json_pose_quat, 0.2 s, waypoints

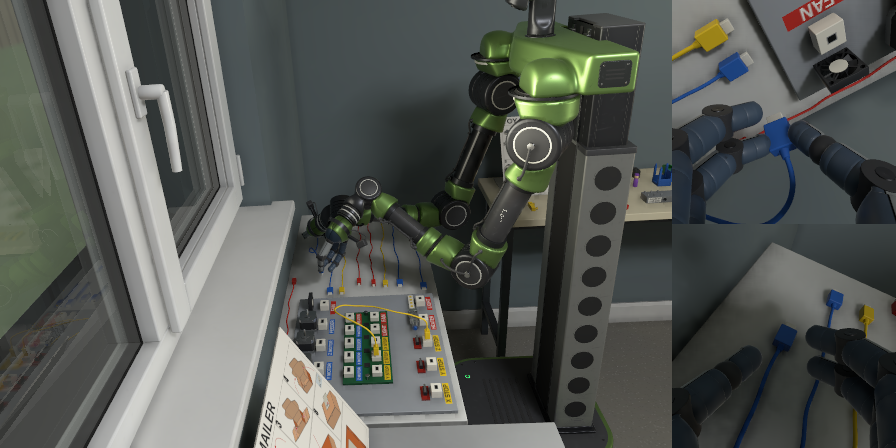R 637 -268 52, 15 -85 -50, -87 -35 34, 30, tips 0 -24 146, 12 23 147, -12 23 146. L 594 71 101, 44 10 -89, 45 84 32, 13, tips 0 12 145, 12 -23 146, -12 -15 145. Base. Camera 453 1406 877, 7 -90 -44, -100 -4 -8
{"right": {"position": [0.637, -0.268, 0.052], "rotation": [0.391, 0.760, -0.415, 0.312], "gripper": 0.030, "thumb": [0.000, -0.024, 0.146], "index": [0.012, 0.023, 0.147], "middle": [-0.012, 0.023, 0.146]}, "left": {"position": [0.594, 0.071, 0.101], "rotation": [0.205, 0.265, 0.936, 0.111], "gripper": 0.013, "thumb": [0.000, 0.012, 0.145], "index": [0.012, -0.023, 0.146], "middle": [-0.012, -0.015, 0.145]}, "base": [0.000, 0.000, 0.000]}

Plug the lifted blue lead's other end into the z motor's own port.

{"right": {"position": [0.637, -0.268, 0.040], "rotation": [0.389, 0.761, -0.415, 0.312]}, "left": {"position": [0.588, 0.062, 0.107], "rotation": [0.241, 0.206, 0.942, 0.110], "gripper": 0.000, "thumb": [0.000, -0.006, 0.137], "middle": [-0.012, 0.008, 0.134]}}
